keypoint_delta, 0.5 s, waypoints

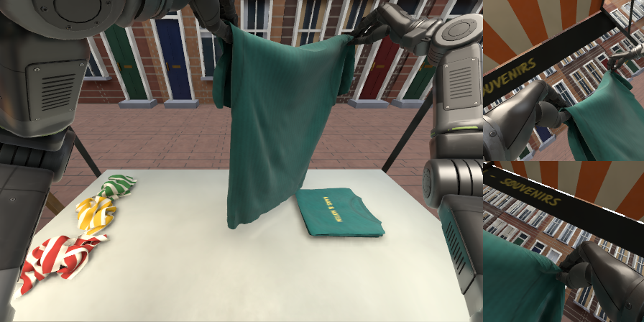R 336 -22 612, -41 41 81, -18 -91 37, 0, tips 15 38 125, 21 50 126, 4 47 126, -12 47 122, -28 49 110. L -21 -25 339, 31 57 76, -22 82 -53, 0, tips 15 -38 125, 22 -51 126, 3 -50 125, -12 -47 122, -28 -49 109. Base. Head 0 35. Camera 1492, 0 58 82, 100 0 0

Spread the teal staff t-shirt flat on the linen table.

R518508533497496501495488503t504533484i498480491m500491494r500501500l500500500 L552506494t504467484i497520491m501508495r500499500l500500500 B500500500
